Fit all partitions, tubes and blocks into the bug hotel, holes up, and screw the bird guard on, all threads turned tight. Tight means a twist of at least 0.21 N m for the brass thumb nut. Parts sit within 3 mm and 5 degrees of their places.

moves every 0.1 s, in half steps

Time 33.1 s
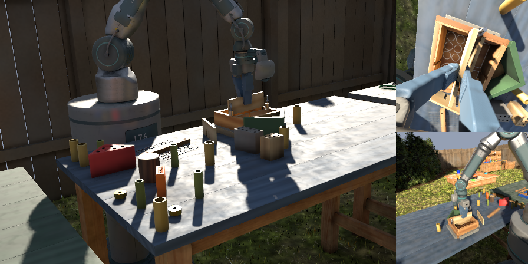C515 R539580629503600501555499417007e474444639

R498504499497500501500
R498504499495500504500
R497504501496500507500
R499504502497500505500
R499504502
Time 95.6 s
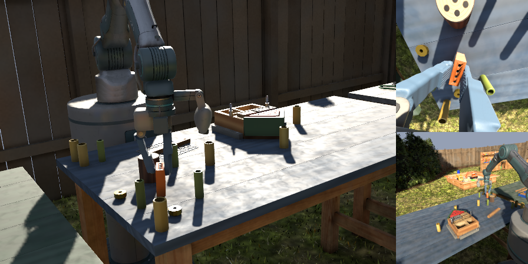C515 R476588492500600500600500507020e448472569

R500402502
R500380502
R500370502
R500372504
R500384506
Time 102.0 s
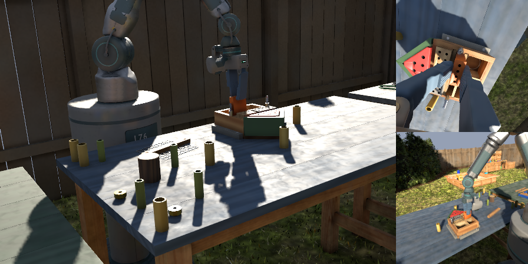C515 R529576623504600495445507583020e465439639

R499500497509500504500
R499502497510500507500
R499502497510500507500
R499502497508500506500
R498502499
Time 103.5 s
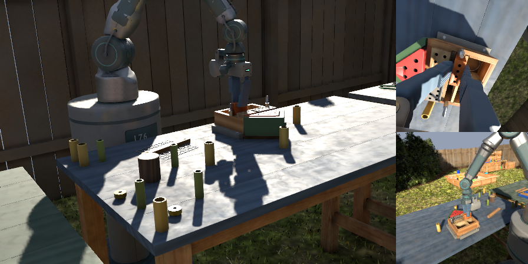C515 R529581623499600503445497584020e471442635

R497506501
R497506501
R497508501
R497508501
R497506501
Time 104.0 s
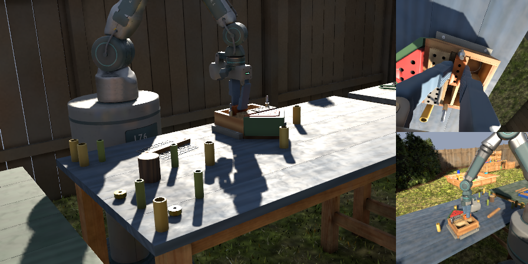C515 R529584623499600503445498584020e473443635

R497502501
hold
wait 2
R497498501500500500510
R499496502500500500505
hold
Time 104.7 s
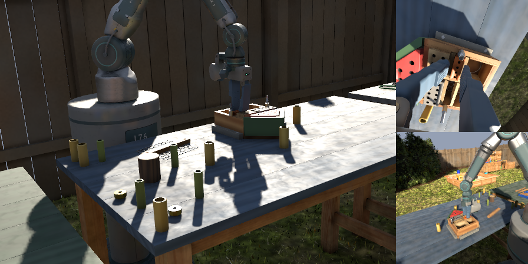C515 R529584623499600503445497584030e473444635

R497496501
hold
hold
hold
hold
R497476501
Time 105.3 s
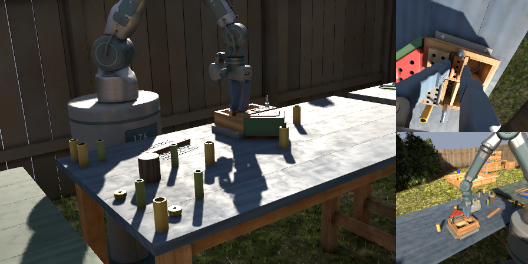C515 R529584623499600503445497584025e473444635

R497452501
R497434501
R494436498
R487450484500502500500
R473468465500504500540
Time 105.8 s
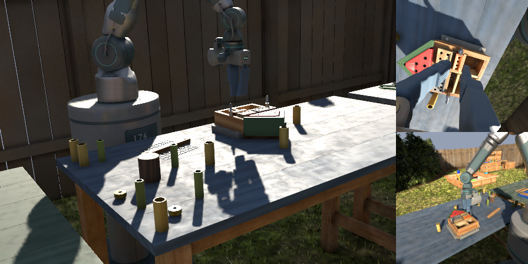C515 R528570621500600502446498584025e464438637

R456482440500508500540
R442488420500510500540
R432490405500514500534
R426492397499516502500
R423496392497518501500
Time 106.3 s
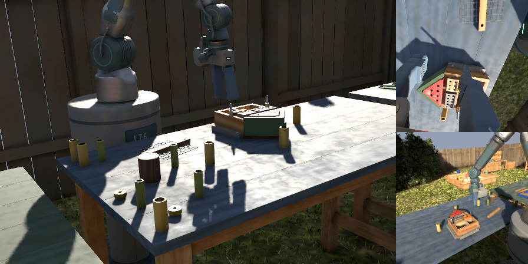C515 R513568599500600503455497589069e455436630

R424498392497520501500
R424498392497522501500
R423498392497522501500
R424498393497522503500
R423498392495522502500
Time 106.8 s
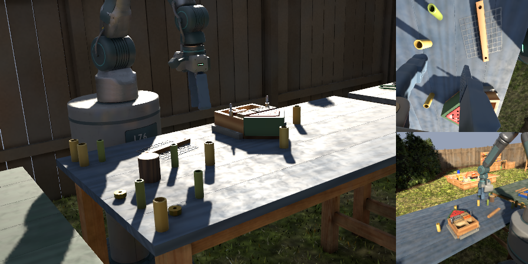C515 R494568571501600503473498596069e448436620

R424498393496522501500
R424500391496522501500
R424500390498522502500
R426504393498520502500
R427510394498518502500
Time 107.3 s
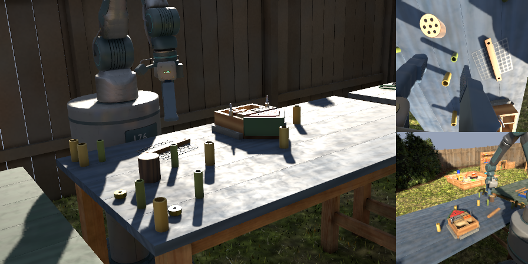C515 R475569544501600502491498600069e442439607

R431516400496516504500
R441524415496512502500
R455532436498508502500
R471534459498506502500
R486532478498504502500
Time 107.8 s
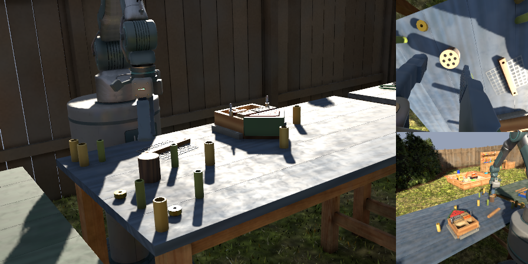C515 R463576527500600501500499600069e440446593

R494524492
R498518500
R500512502
R500508502498500500500
hold
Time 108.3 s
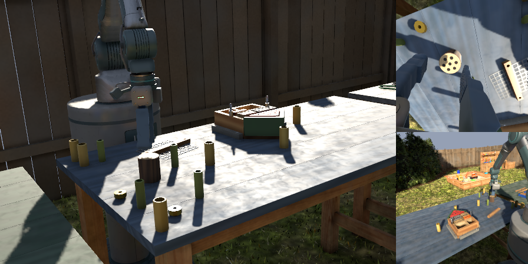C515 R463581526500600500500500600069e440448590

hold
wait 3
R502498504
R504498506
hold
hold
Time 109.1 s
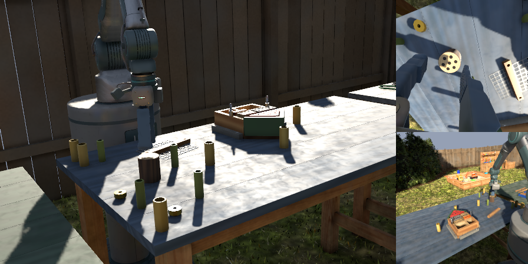C515 R463581526500600500500500600069e441448590

hold
R498508500
R500520498500502500500
R500536500
R500542502
R500538504
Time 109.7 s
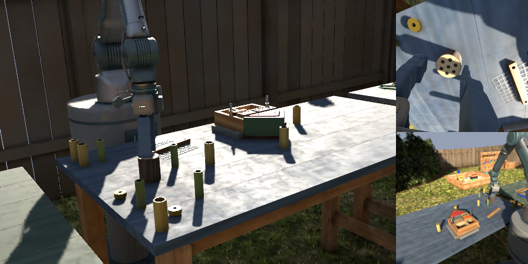C515 R463588526500600500501500600069e442452586

R500526502
R500512500
R500504498
hold
hold
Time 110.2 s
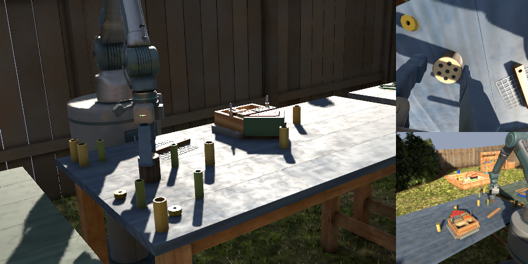C515 R463592525500600500501500600069e443454584

R500496502500500500460
R500496502500500500460
R500496502500500500460
R500498502500500500460
R500498502498500500490
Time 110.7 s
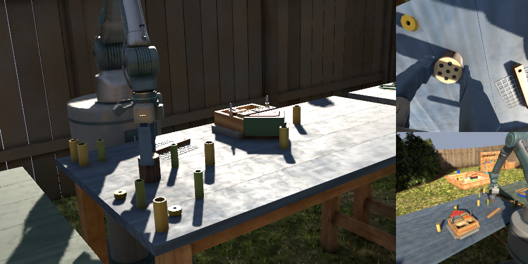C515 R463592525500600500501500600055e443454584

R500498502498500500490
R500498502500500500490
hold
hold
hold
hold
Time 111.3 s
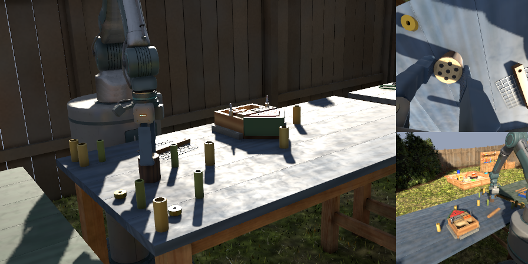C515 R463592525500600500501500600055e443454584

R500478504
R500456504
R502424506
R504404510500496500500
R510384520498492498500
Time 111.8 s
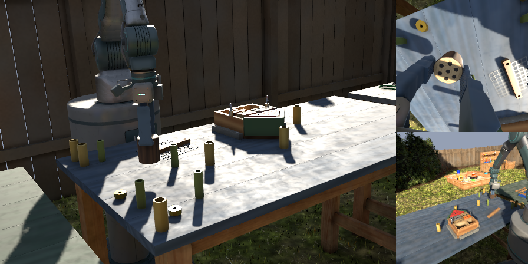C515 R464576526500600500500500600055e440448591

R514380532498490498500
R521396548498490498500
R530420563500490500500
R541454580500488500500
R549476594500486498500
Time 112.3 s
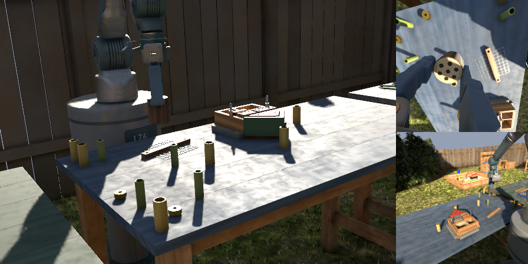C515 R471556541501600498490502599055e437436611

R554492610500484496500
R558496618499484496500
R562498625499482496500
R563498625499480496500
R561500624501480496500
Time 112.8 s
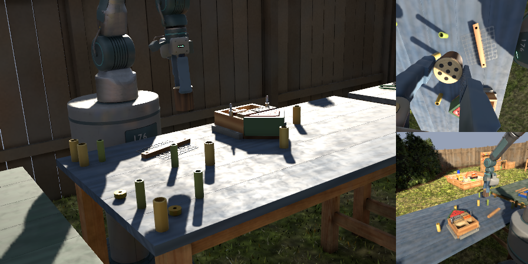C515 R486555571504600497475504597055e436431628

R562500623501480496500
R562498622501480496500
R563498624499480496500
R563498625500482494500
R562500624502482494500
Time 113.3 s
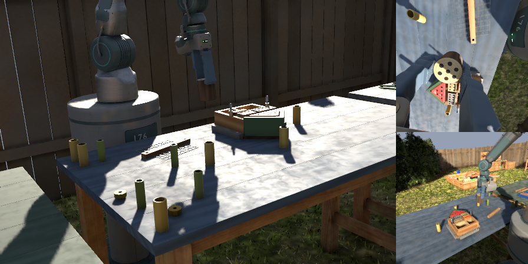C515 R502555602507600496459507591055e434429639

R561498623502482495500
R561500623502484496500
R560510619502486496500
R556524609502488497500
R544542584502490497500
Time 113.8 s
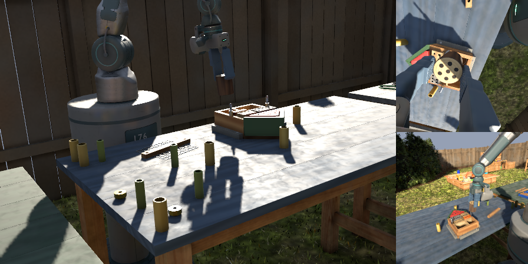C515 R517559631509600497448508585055e440430644

R528556557502492497500
R514558530502494497500
R506548513
R499534504
R497522501
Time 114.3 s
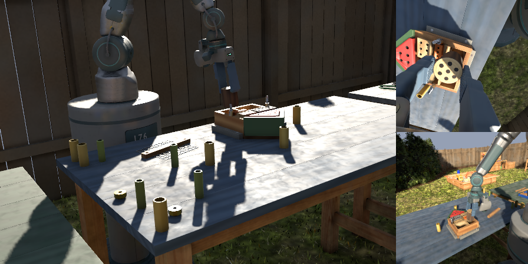C515 R520571637511599498445508583055e452433644

R497514501
R498508499
hold
hold
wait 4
R496498499
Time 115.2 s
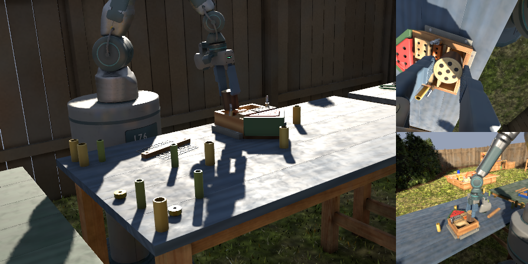C515 R520573636511599498445508583055e454434644

hold
hold
hold
hold
R497498498503500499500
R497500498
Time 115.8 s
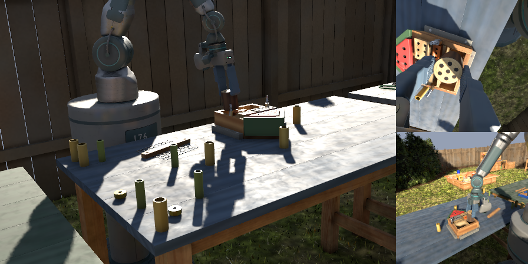C515 R520573636511599498446507584055e454434644

R496504499
R497506501
R497506501
R497504501
R494502501
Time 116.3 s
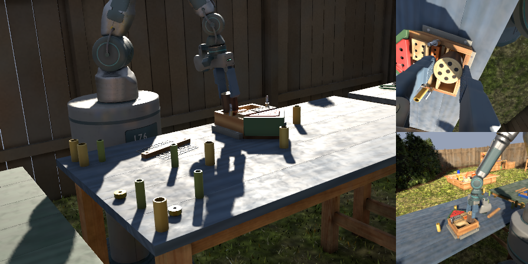C515 R520575636511599499446507584055e455434644

R494502501
R494502501
R497502501501500503500
R500500500502500508500
R503500499503500514500
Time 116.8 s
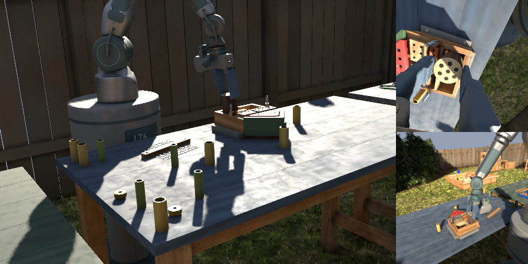C515 R519576636508600499445505584055e457435643

R503502499504500515500
R501504498502500511500
R498506499501500506500
R498504499
R498504499
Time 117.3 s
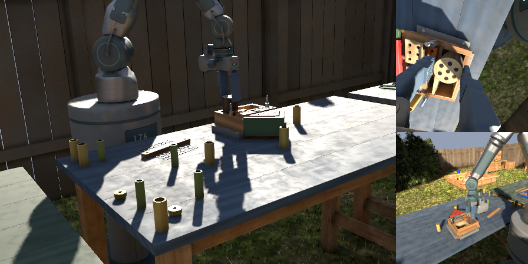C515 R520578636500600501445499584055e462437642

R500506500
R500506500
R500506500
R497504501
R497506501
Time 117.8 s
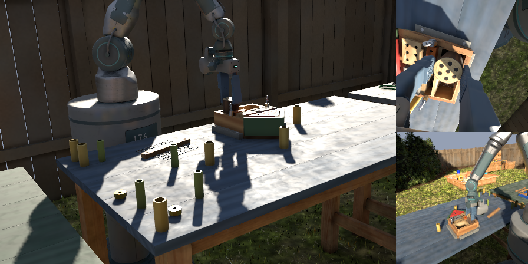C515 R521580636500600501445499584055e464438642

R497506501
R497508501
R497508501
R497508501
R498506499
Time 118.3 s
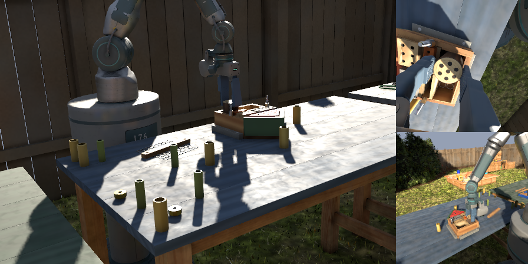C515 R521583636500600501445499584055e466439642

R497506498
R497506501
R497504501
hold
hold
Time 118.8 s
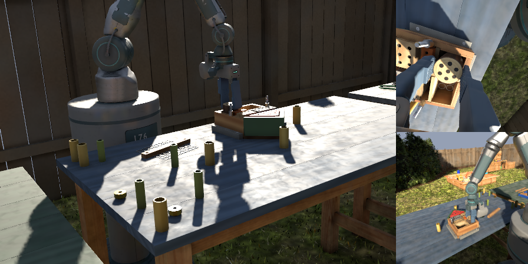C515 R520584636500600501445499584055e468440642

hold
R497498501500500500510
R496498502500500500505
hold
R497496501
hold
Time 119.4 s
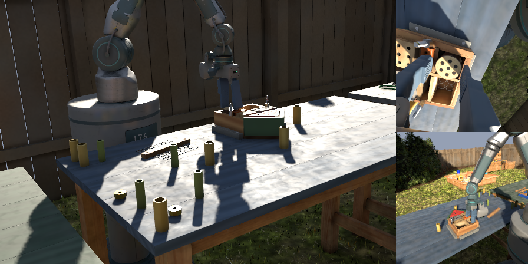C515 R520584636500600501445499584060e468440642

hold
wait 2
R497476501
R497452501
R497434501
R495436497
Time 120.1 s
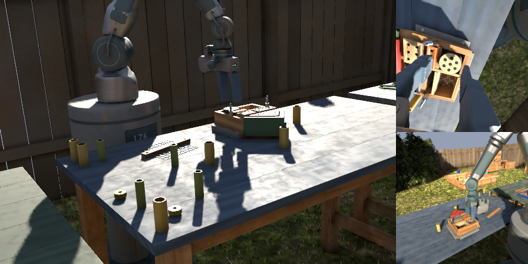C515 R520577636500600502445499584060e461437643

R489450481
R481468461500500500473
R468482436
R457488416
R448490398
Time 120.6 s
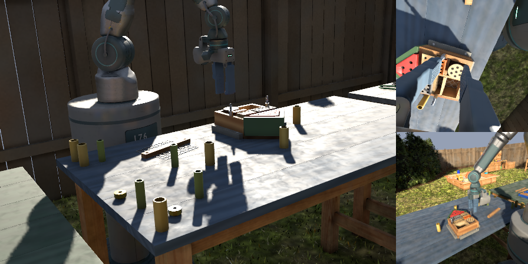C515 R515569624500600502445499584034e452433639

R443494387
R442496382497500501500
R442498382
R442498382
R442498382
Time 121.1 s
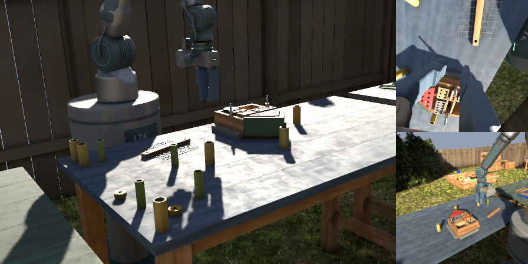C515 R501568595501600502445498583033e447433630

R442498382496500502500
R442498382
R444500383
R444502383
R444510386
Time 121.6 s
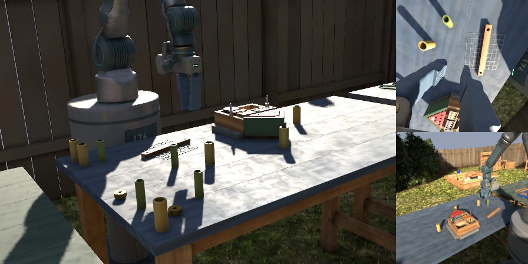C515 R487568565501600502445499584033e445436617

R447516389
R456526408
R466532429
R478534457
R490530476
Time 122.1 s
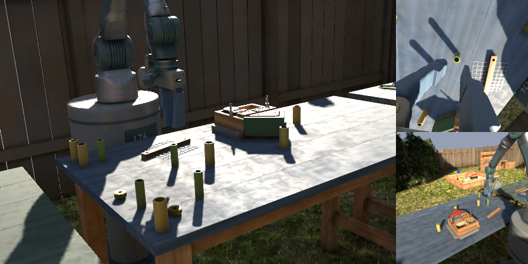C515 R477575544500600502445499583033e445442602

R496524492
R499518497497500501500
R499512502
R501508503
hold
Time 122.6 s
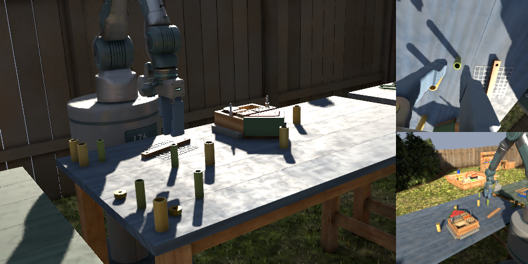C515 R476580542500600500445500584033e446444599

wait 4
R501498503
hold
hold
hold
R499510504
R499524504
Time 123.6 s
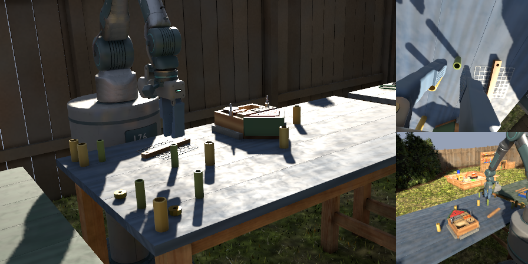C515 R476582543500600500445500584033e447445598

R499538504
R501542503498500499500
R501536503
R501526503
R501512498
